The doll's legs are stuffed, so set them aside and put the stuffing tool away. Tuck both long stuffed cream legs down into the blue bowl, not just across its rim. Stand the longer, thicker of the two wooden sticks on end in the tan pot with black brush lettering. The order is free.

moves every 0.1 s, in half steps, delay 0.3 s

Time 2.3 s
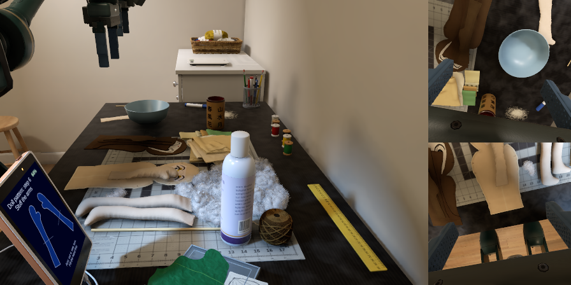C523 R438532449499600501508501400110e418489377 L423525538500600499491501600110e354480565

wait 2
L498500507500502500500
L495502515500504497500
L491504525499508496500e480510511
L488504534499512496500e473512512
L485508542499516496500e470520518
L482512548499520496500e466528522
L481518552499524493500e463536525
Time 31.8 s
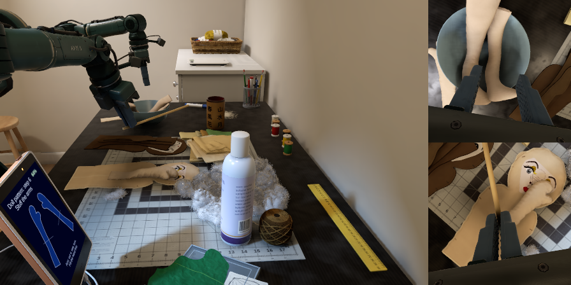C523 R447574453522591536585500447005e422515360 L437570554510599499530496405044e362529579

L547476393490464515500
L547476393490464515500e585484435
Re500502500 L549480392490464515500e573468432
Re500496500 L549484392491464514500e566472425
L549496398491468511500e562490423
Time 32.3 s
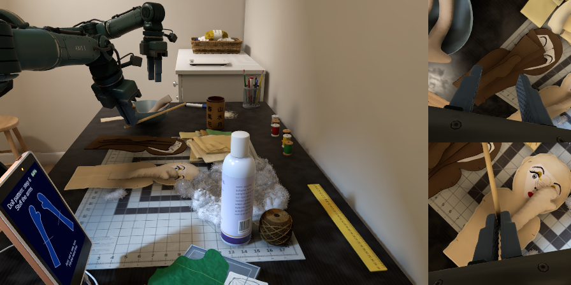C523 R447573454521591536586500450005e422515361 L451561526497600491560495421044e389528566

L544512405491472511500e549504427
Re500498500 L535520421494478508500e538506438
L526518444496486504500
L515512469496494501500
hold
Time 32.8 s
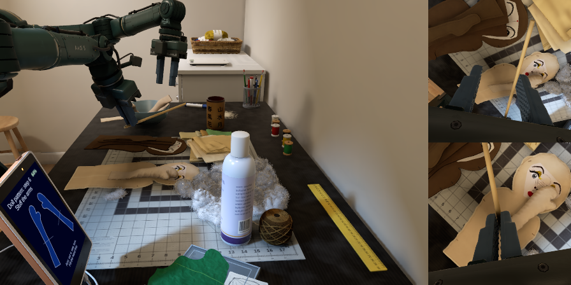C523 R446574454521591536586500450005e422515361 L464559498488597480583499444044e407523545

L500500500500500500500
L499500501
L500504500
L499524496
L495546491
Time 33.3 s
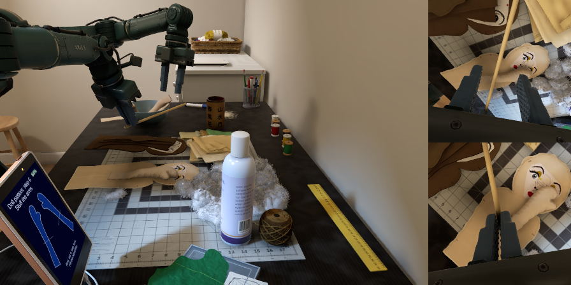C523 R447574454521591536586500450005e422514361 L467562490487596477586500449044e411524539

L492552489
L493550490
L496546490
L496542490
L496526493
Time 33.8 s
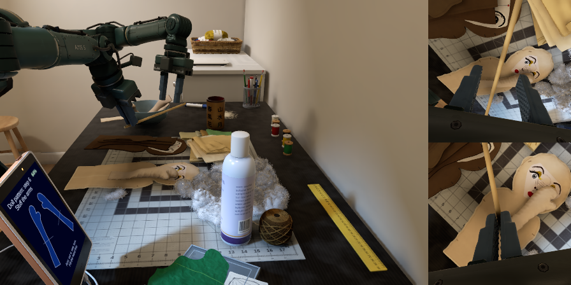C523 R447573454521591536586500450005e422514361 L466570488487596477586500449044e411529540

hold
hold
L500500500500500500460
L500500500500500500460
L500500500500500500461
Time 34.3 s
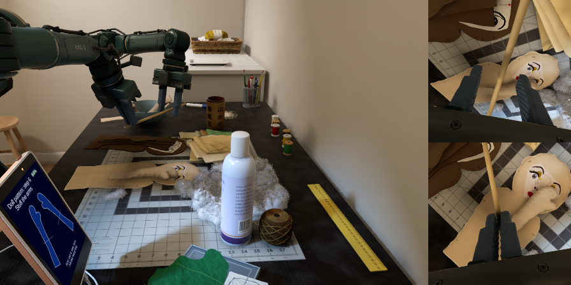C523 R447573454521591536586500450005e422514361 L465578486487596477586500449044e410533540

hold
hold
hold
hold
hold
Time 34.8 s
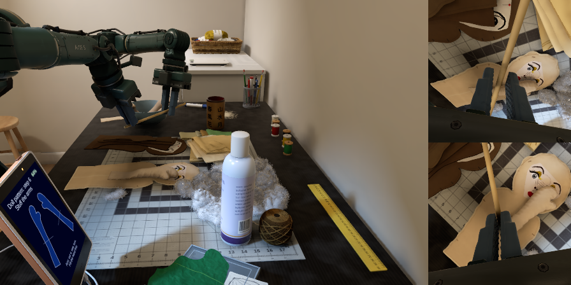C523 R447573454521591536586500450005e422514361 L465578486487596477586500449012e410533540

hold
hold
R500500500500500500525
hold
hold
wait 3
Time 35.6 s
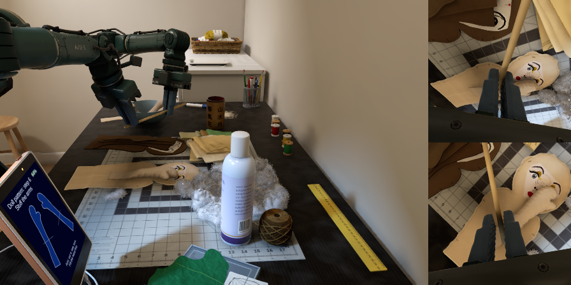C523 R447573454521591536586500449017e422514361 L465578486487596477586500449005e410533540

R493500487
R479500464
R471496444 L507486513504500496500
R469492433 L521464536511500492500
R470486426 L534446559520500489500e501452501
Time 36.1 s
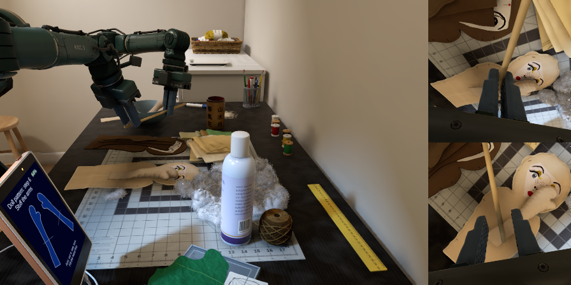C523 R446574453521591536586500450030e422514360 L465578486487596477586500449005e410533540

R475478419 L545436576527502485500
R480476422 L552430586533502479500
R486480436 L552430589537502478500
R491488459e464494465 L555434592539502477500
R496494482 L556434593540502475500
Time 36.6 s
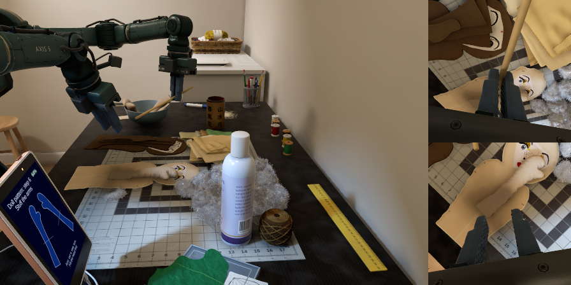C523 R438570434522591537586500449030e410514342 L472568498495599491586500449005e411524540

L558434594542502474500
L559436596542502471500
L560438597544502471500e492468497
L559440599546502470500
L560446597547504468500
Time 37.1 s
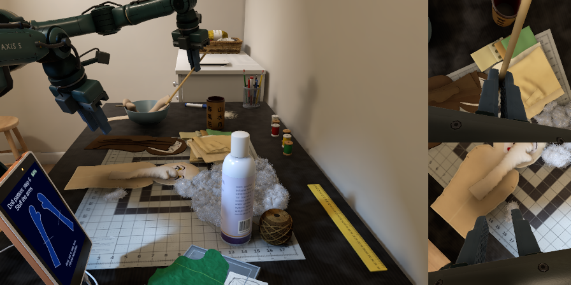C523 R436567425521591537586500450030e402514333 L487549524517595527585500447005e410512538

L560462597547504468500
L555478586542502471500
L545492570534502475500
L530500546524502482500
L514504520511502492500
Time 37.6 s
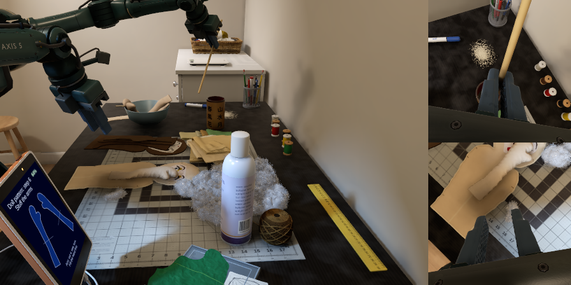C523 R436567425521591537586500450030e402514333 L504534551541567562583500445005e409508537

hold
hold
hold
hold
L500502500
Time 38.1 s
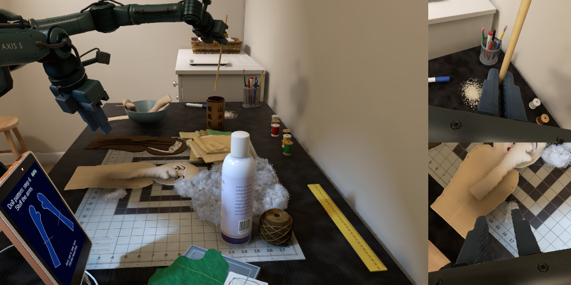C523 R436567425521591537586500450030e402514333 L510533561550549572582500443005e410511538

hold
L500502500
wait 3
L500526492506500497508
L500552483513500496500
L502566479516500496500
L500566477514500495508e509526492
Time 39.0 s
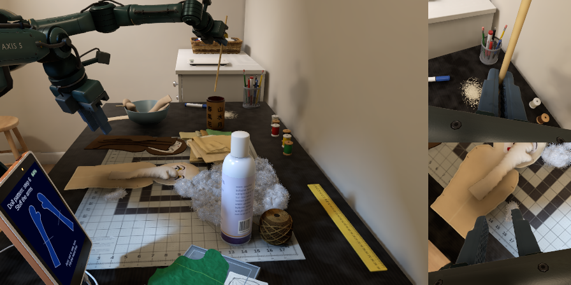C523 R436567425521591537586500450030e402514333 L510534561550548572582500443005e410511538

L500562475514500495500
L500560475514502497500
L503558475516502499500
L503554475516500499500
L502548479513500499500
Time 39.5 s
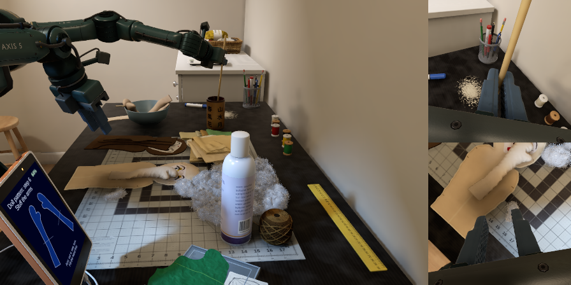C523 R436567425521591536586500450030e402514333 L510552555552536578582504443006e411518537

L500540483510500499500
L500530492
L500522497
L500512500
hold
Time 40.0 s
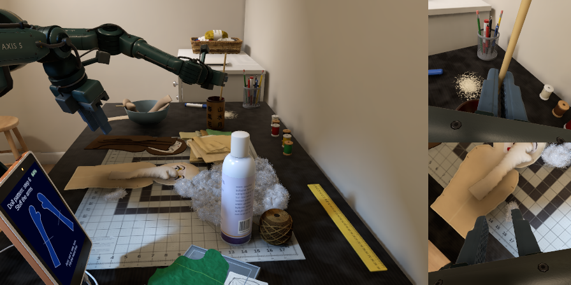C523 R436567425521591536586500450030e402514333 L511565549552526581582510444006e415527531

hold
hold
L500500500
L500498500
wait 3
L500500500500500500540
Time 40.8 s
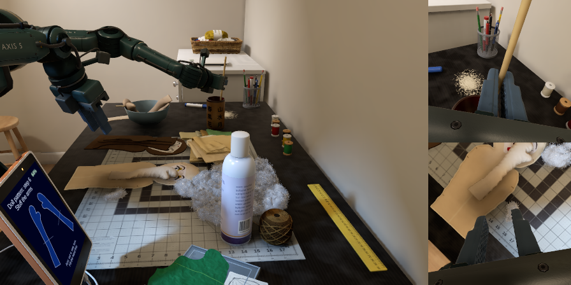C523 R436567425521591537586500450030e402514333 L511567549552526581582510444006e415529530

L500500500500500500540
L500500500500500500540
L500500500500500500538
hold
hold
hold
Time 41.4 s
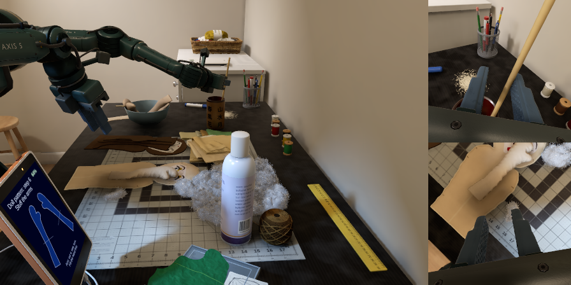C523 R436567425521591537586500450030e402514333 L511567549552526581582510444034e415529530

hold
L492496489
L479490467
L468482453
L466478447
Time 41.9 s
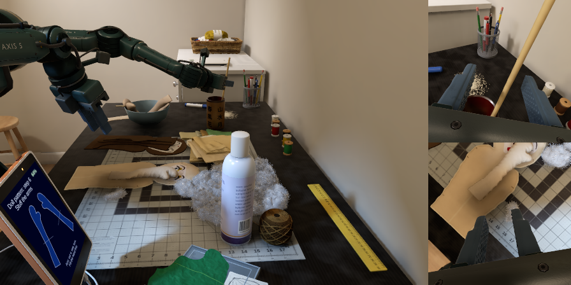C523 R436567425521591537586500450030e402514333 L510567549552526581582510444058e415529530

L464472446e497472503
L461464443500500500500e500464497
L464462446e499472499
L471468456e500478494
L482480473e502486493
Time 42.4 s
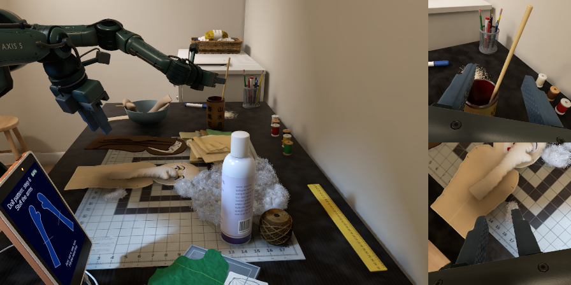C523 R436567425521591537586500450030e402514333 L502561535553526581582510443058e414524532

L492490489
hold
hold
hold
hold
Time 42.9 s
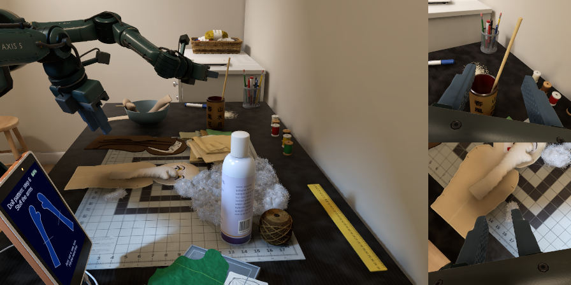C523 R436567425521591537586500450030e402514333 L496555527553526581582510443058e414518531

hold
hold
hold
hold
hold
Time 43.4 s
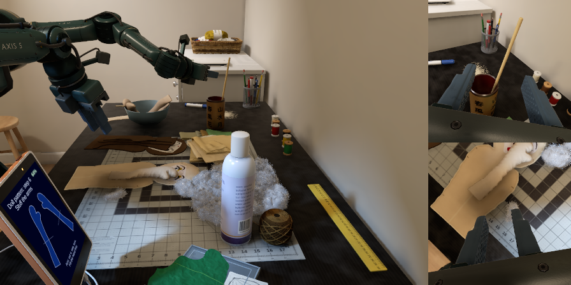C523 R436567425521591537586500450030e402514333 L496555527553526581582510444058e414518531

hold
hold
hold
hold
hold
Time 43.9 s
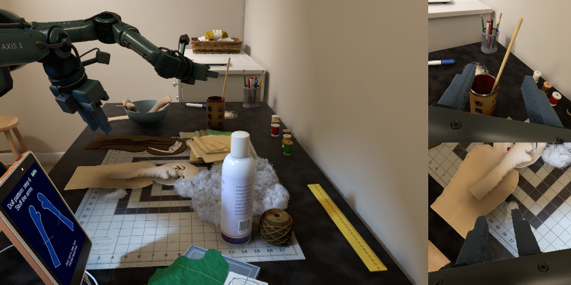C523 R436567425521591537586500450030e402514333 L496555527553526581582510444058e414518531

done
